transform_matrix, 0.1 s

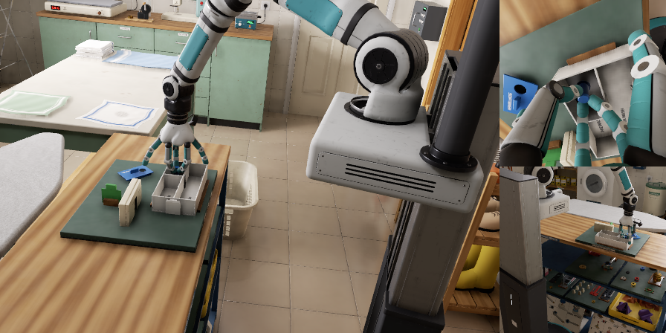R 605 -182 950, 0 0 -100, -50 87 0, 13, tips 0 -14 146, 92 -30 144, 9 12 146, -8 11 146, -92 -30 144. Camera 79 922 1582, 23 -86 -45, -95 -30 9
matrix: -0.868 -0.497 0.002 0.605 -0.497 0.868 -0.001 -0.182 -0.001 -0.002 -1.000 0.950; gripper: 0.013; thumb: 0.000 -0.014 0.146; index: 0.092 -0.030 0.144; middle: 0.009 0.012 0.146; ring: -0.008 0.011 0.146; little: -0.092 -0.030 0.144

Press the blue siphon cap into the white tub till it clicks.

matrix: -0.868 -0.497 0.002 0.605 -0.497 0.868 -0.001 -0.181 -0.002 -0.002 -1.000 0.950; gripper: 0.015; thumb: 0.000 -0.015 0.146; index: 0.089 -0.029 0.145; middle: 0.010 0.013 0.146; ring: -0.009 0.012 0.146; little: -0.090 -0.029 0.145
